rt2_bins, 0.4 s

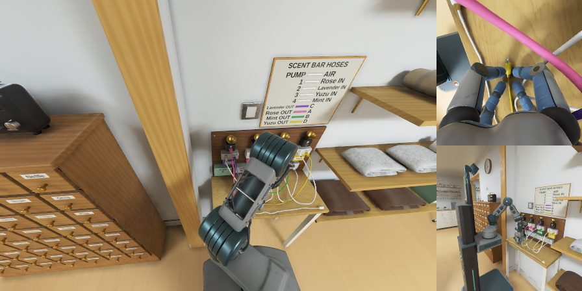R 418 -67 27, 10 20 -97, 53 -84 -12, 27, tips 0 -23 158, 23 0 158, 0 23 158, -23 0 158. Base. Camera 23 154 811, 75 -8 -66, -11 -99 0

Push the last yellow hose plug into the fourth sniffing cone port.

0 128 129 121 123 132 129 212 128 128 128 128 128 128 128 128 128 128 128 128 128 128 128
